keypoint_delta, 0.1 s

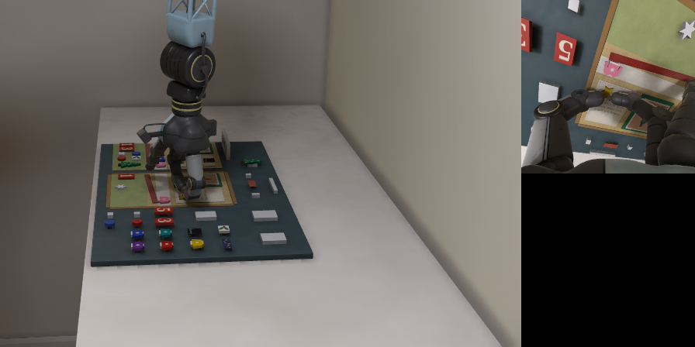R -140 661 1678, -3 100 7, -44 -7 89, 10, tips 0 -19 158, 30 124 157, 0 14 160, -30 125 157. Camera 1542, 1 34 94, 100 -3 0

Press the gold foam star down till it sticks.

R500501500495500508503502493t500504500i500500500m500495500r500499500
